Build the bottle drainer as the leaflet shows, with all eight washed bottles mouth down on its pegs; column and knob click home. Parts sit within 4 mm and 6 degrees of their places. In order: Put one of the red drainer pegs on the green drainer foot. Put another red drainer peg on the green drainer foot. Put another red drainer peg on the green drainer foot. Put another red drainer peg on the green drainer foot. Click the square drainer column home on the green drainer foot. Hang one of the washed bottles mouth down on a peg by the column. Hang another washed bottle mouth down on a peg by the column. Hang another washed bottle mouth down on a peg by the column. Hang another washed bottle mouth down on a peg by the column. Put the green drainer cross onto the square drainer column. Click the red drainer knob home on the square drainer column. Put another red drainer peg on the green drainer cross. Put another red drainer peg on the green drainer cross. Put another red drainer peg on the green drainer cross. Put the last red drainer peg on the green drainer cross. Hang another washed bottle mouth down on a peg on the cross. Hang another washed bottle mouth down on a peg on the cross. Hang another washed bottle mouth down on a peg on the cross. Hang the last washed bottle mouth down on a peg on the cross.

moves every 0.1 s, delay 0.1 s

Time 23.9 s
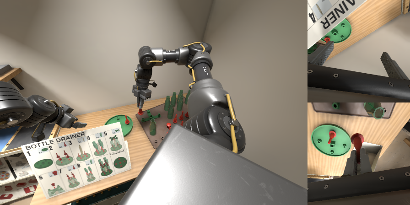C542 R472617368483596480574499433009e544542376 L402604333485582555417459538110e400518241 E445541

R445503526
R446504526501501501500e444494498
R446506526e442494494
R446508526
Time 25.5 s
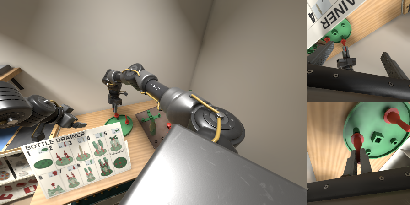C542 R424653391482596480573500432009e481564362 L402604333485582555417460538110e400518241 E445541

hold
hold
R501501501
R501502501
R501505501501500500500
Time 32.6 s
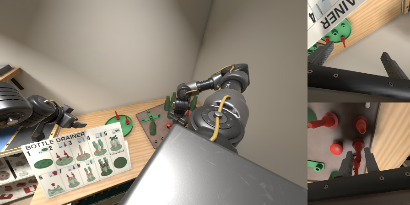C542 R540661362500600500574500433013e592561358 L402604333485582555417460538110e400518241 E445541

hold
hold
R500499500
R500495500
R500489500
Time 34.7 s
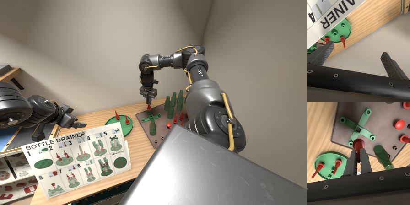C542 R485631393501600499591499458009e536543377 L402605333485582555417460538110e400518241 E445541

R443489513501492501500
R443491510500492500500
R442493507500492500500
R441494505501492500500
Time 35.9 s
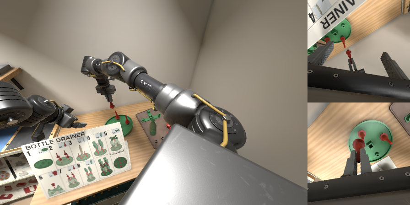C542 R417630390501600500600499490009e463552348 L402604333485582555417460538110e401518241 E445541

R487533462500493501500
R497536462500493501500
R502533468500494501500
R504530476
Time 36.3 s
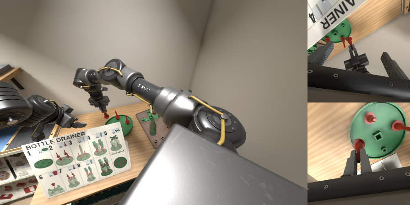C542 R412644374501600500600499501009e466556351 L402604333485582555417460538110e400518241 E445541

R503522486499498500500
R501515493
R500507498
hold
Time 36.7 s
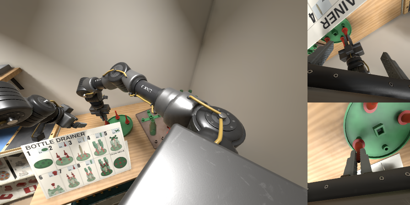C542 R413653370500600500600500504009e467560352 L402604333485582555417460538110e400518241 E445541

hold
hold
R501500500501500500500
R501502500
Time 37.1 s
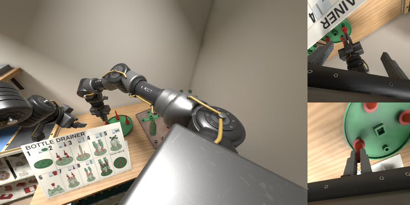C542 R413653369500600500600500504009e467560352 L402604333485582555417460538110e400518241 E445541

R500505500
R500509500
R500511500
R501512500
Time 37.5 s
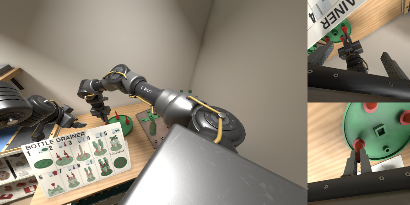C542 R413656369500600500600500504009e466562351 L402604333485582555417460538110e400518241 E445541

R501509500
R500505500
hold
hold
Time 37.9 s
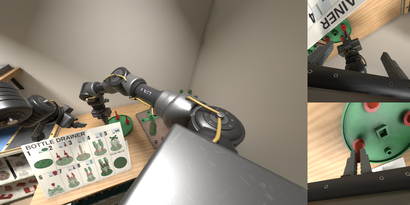C542 R413659369500600500600500504009e466564351 L402604333485582555417460538110e400518241 E445541

hold
R500500500500500500525
hold
hold
hold
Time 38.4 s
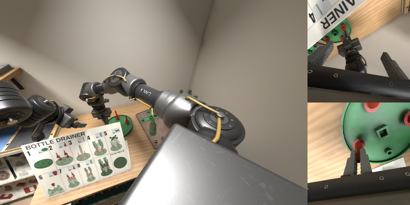C542 R413659369500600500600500504019e466564351 L402604333485582555417460538110e400518241 E445541

hold
hold
R500498500 L500496500
R501494500 L500490500
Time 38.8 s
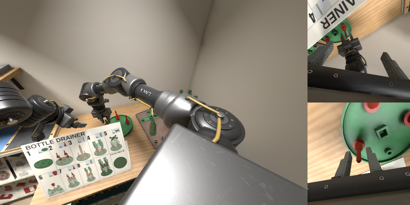C542 R413659369500600500600500504034e466564351 L402604333485582555417460538110e400518241 E445541

R501487500 L500480500
R500478499 L500469499
R500468499 L501467499
R500459499 L501473499
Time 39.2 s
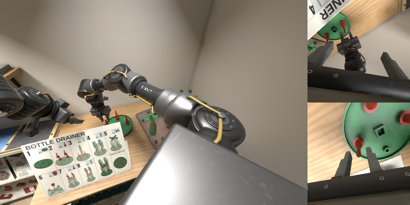C542 R413649369500600500600500504034e468558352 L402592333485582555417460538110e402512238 E445541

R501458500 L500485500e505490497
R500461500500500500500 L500493500
R500470500
R500480499 L500500500
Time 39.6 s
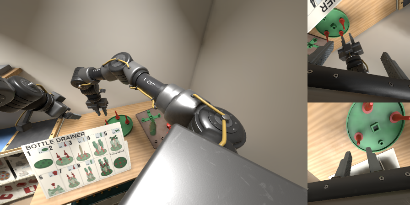C542 R413635369500600501600500504034e470548354 L402589333485582555417460538110e403509237 E445541

R500489500
R500495500
hold
hold
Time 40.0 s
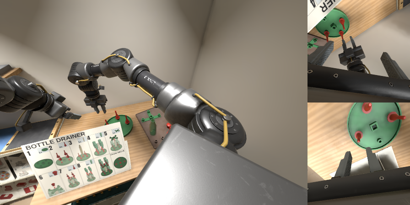C542 R413632369500600500600500504034e470546354 L402589333485582555417460538110e403509237 E445541

hold
B500500496
B500500484
B501500466
R503500502 L503500502 B501500449
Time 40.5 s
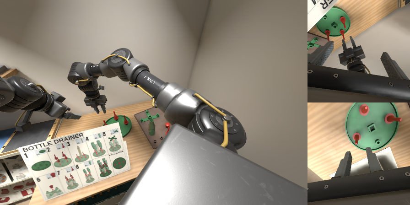C541 R413632370500600501600500504034e468546354 L402589333486582556417460538110e403509236 E445541

B501500437
L504500504 B501500433
R502500501 B502500434
B502500440
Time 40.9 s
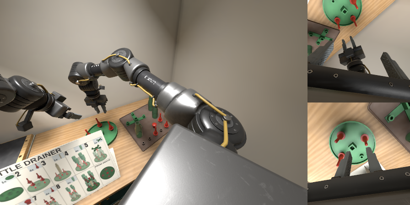C542 R413632369500600500600500504034e470546353 L403589333485582555417460538110e403509237 E445541

B501500451
R498499497 L498500497 B501500466
B500500484
R497500497 L498500497
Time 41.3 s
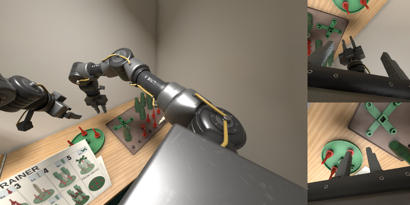C542 R413632369500600500600500504034e470546353 L402589333485582555417459538110e403509237 E445541

L497500497
R499499498
hold
hold
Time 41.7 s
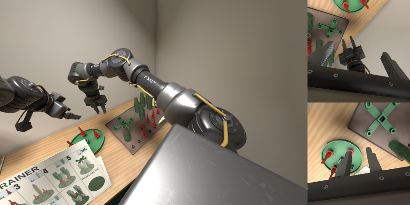C542 R413632369500600500600500504034e470546354 L402589333485582555417460538110e403509237 E445541

hold
hold
hold
R499500499
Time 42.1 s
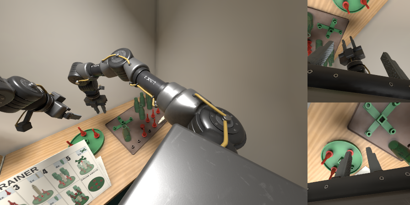C542 R413632369500600500600500504034e470546354 L402589333485582555417460538110e403509237 E445541

hold
R503499500 L499500499
R509496501 L495502496
R520492501 L487504489
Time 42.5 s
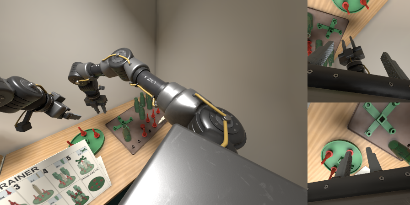C542 R415631369500600500600500504034e472545355 L401590332485582555417460538110e402509236 E445541

R533489501500499500500e535486524 L477507481
R545489502500498500500e546479527 L468510474
R554492502 L461513469
R559495502499499500500 L457514466e471507468
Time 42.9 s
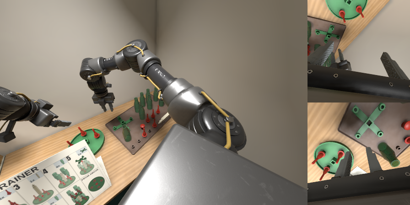C542 R431628370500600501600500506034e489539365 L389594323485582555417459538110e393511227 E445541

R560499503499498500500 L455515465e473507467
R561502503 L455514465e471513465
R561504503500498499500 L456515465e469520463
R560506503 L458514467
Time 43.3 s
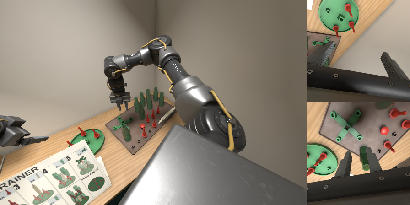C542 R456628371499600501600501508034e513538374 L371600309485582555417460538110e380516213 E445541

R559508502499498499500 L461512469e478518468
R559511502 L470509476e483517474
R558515503499498500500 L481507484
R556520504 L490503492
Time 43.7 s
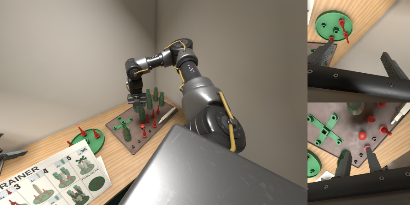C541 R480633373500600500599500511034e537543377 L358604299486582555417460538110e374523203 E445541

R552526503500499500500 L496501497
R545531502500499499500
R533533501
R520529501500499500500
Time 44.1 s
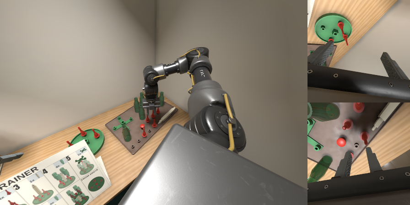C542 R498645373500600500599500512034e553551376 L356604298485582555417459538110e372524201 E445541

R510521501
R503512500
hold
hold
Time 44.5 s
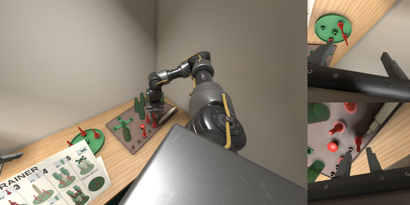C542 R501651374500600500599500513034e555554375 L357604298485582555417460538110e373523201 E445541

hold
hold
R500505500
R500510500
R500518500500500499500e494511502
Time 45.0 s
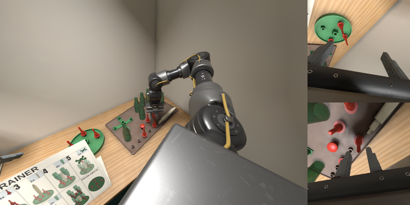C542 R501653374500600500599500513034e555555376 L357604298485582555417460538110e373523201 E445541

R500523500
R500521500
R500514499
R500507499
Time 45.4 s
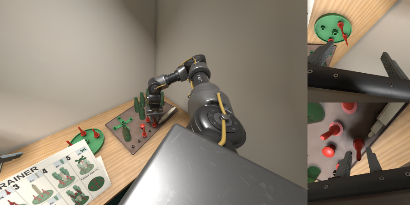C542 R501660374501600500599499513034e552558376 L357604298485582555417460538110e373523201 E445541

hold
hold
R500500500500500500466
hold
hold
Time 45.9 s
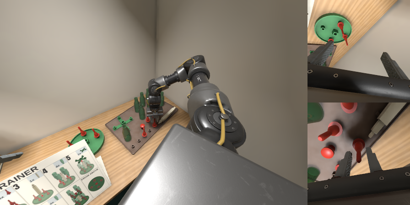C542 R501661374500600500599500513034e552559376 L357604298485582555417460538110e373523201 E445541

hold
hold
hold
R500499500
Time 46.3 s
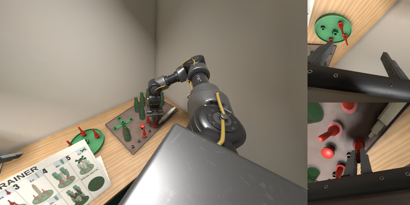C542 R501661374500600500599500513009e552559376 L357604298485582555417460538110e373523201 E445541

R500495500
R500489500
R500479499
R499469499
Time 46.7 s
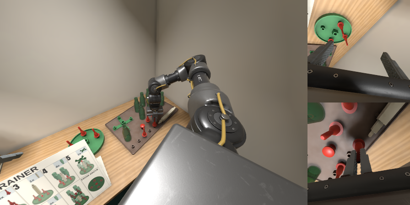C542 R501655373500600500599500513009e554557376 L357604298485582555417460538110e373523201 E445541

R495460497500499500500
R490455495
R482454491500498499500e488478502
R473455488500497499500e476471503
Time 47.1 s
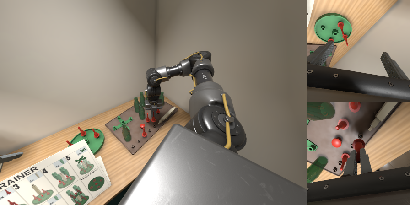C542 R495637371500600500599500515009e553551376 L357604298485582555417459538110e373524201 E445541

R465459484500497499500e466466503
R460464481500497500500e459464500
R455470479500497500500e453466498
R453476478499497500500e449472495
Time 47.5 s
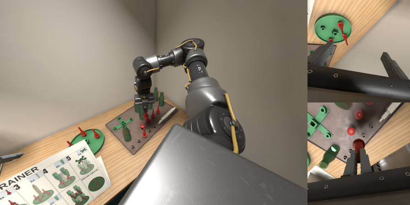C542 R481624365500600501598500519009e537537376 L357604298485582555417460538110e373524201 E445541

R450481477499497500500e447478493
R449485477500497500500
R448489476500497500500
R448493476500497500500
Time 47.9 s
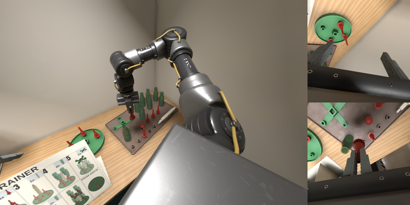C542 R460618355501600500597499523009e515529372 L357604298485582555417460538110e373523201 E445541

R448497476500497501500
R447500475500497501500
R448504476500497501500e449499478
R448507476500497500500e448501474
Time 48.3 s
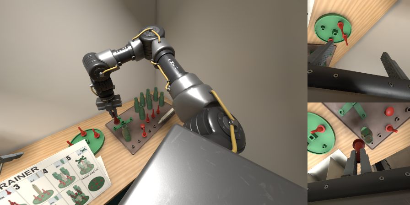C542 R439618345501600500596499527009e493529364 L357604298485582555417460538110e373523201 E445541

R449511477500497500500e451506473
R450514476500497501500
R451519478500497501500
R453523478500497501500
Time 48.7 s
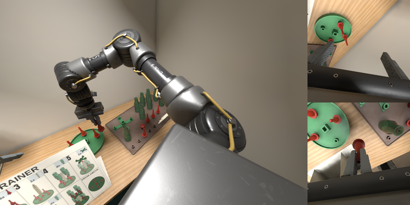C542 R418623335501600500595499531009e472533352 L357604298485582555417460538110e373523202 E445541

R456529480500497501500
R459534482501497501500
R466540485501497501500
R472543488501497501500
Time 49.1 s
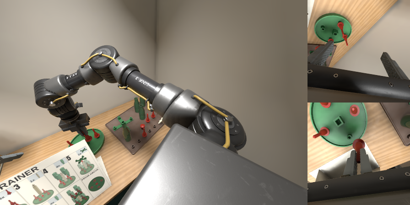C542 R401637327501600500594499535009e457544338 L357604298485582555417460538110e373523202 E445541

R481541492
R488535496500499501500
R495525499
R499515500
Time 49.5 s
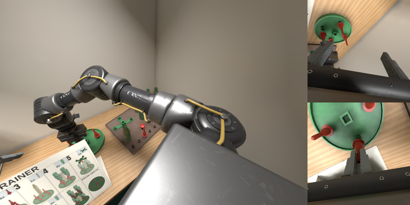C542 R395652324500600500593500537009e451556331 L357604298485582555417460538110e373523201 E445541

R500506501
hold
hold
hold
R501501501
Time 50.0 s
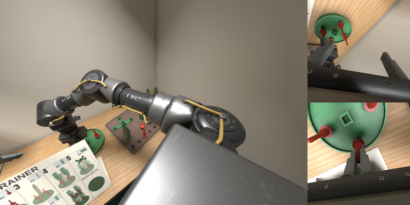C542 R395653325500600500593500537009e451557331 L357604298485582555417460538110e373523201 E445541

R501502501
R501505501
R501508501
R501511501
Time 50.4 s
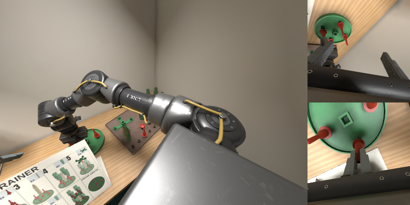C542 R395655325500600500593500537009e450559331 L357604298485582555417460538110e373523201 E445541

R500512500501500500500
R500510500
R500506500
hold
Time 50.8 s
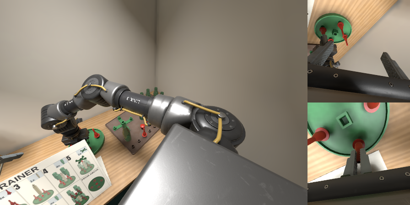C542 R395659325500600500593500537009e450562330 L357604298485582555417460538110e373523201 E445541

hold
hold
R500500500500500500525
hold
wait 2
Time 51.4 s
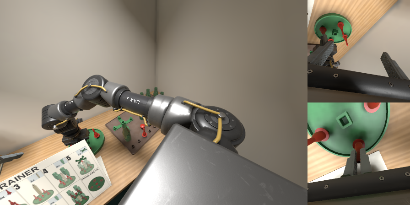C542 R395659325500600500593500537017e450562330 L357604298485582555417460538110e373523201 E445541

hold
hold
R501497500
R501493500
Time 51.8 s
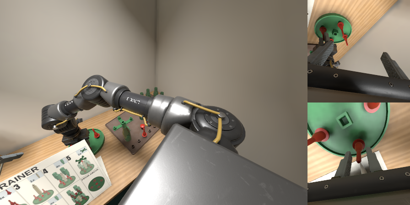C542 R395659325500600500593500537034e450561330 L357604298485582555417460538110e373523201 E445541

R501484501
R503475501500501500500
R510467505501503499508
R519464509502505499500
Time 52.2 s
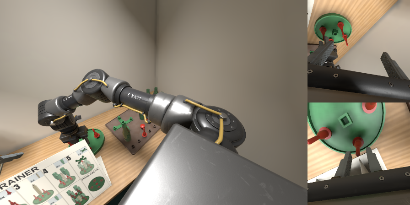C542 R398648326501600502594499535042e452555333 L357604298485582555417460538110e373524202 E445541

R529466516503508499500
R539471521504510499500
R546478525505512499500
R550483527505513499500e535479533
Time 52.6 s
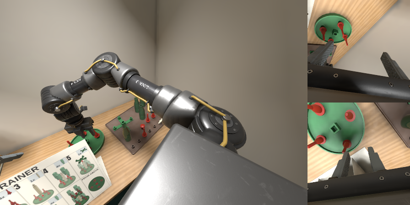C542 R411638334501600507597497523042e463545347 L357604298485582555417460538110e373523201 E445541

R552488527505513499500e535476528
R553492527504513498500e535481526
R554494527504513498500e537487526
R553496527505513498500
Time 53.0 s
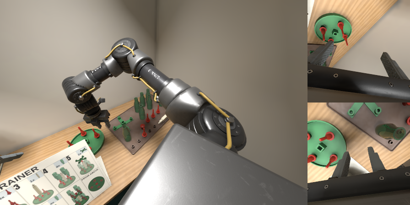C542 R432634345504599513600495504042e478537358 L357604298485582555417460538110e373524202 E445541

R553498528505512498500
R553500528505512498500
R554502528505513499500
R553503526505513499500e540500518
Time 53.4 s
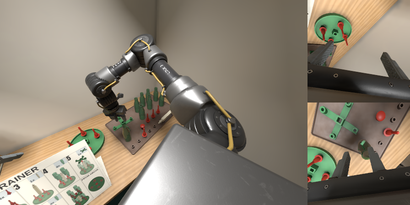C542 R454633356508598519599494486042e495536368 L357604298485582555417460538110e373524201 E445541

R553505526505513499500e539501515
R553506527505512498500
R552509527505512498500
R552511526505512499500
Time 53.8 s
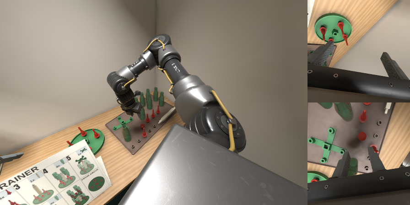C542 R476636367514596524595494468042e512538374 L357604298485582555417460538110e373523201 E445541

R552513526505513499500
R551515526505513499500
R550519525505513499500e538514505
R547523524505512499500
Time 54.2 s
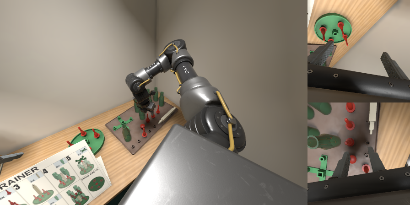C542 R499644379520594527586497449042e530544377 L357604298485582555417460538110e373524201 E445541

R544528522505512499500
R540533520505512499500
R533534517505510499500
R524532514504507499500
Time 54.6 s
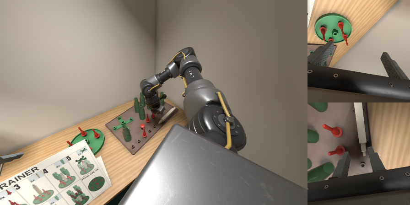C542 R514656386525592530578499437042e540553378 L357604298485582555417460538110e373524201 E445541

R516526509502505499500e508521500
R508517505e507517500
R504508503e506509500
R501502501501500501500
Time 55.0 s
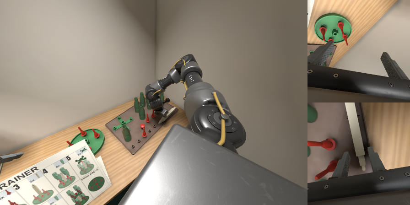C542 R518663389528591530575499433042e543559378 L357604298485582555417460538110e373523201 E445541

R500500500
hold
hold
R501503500
R502506501
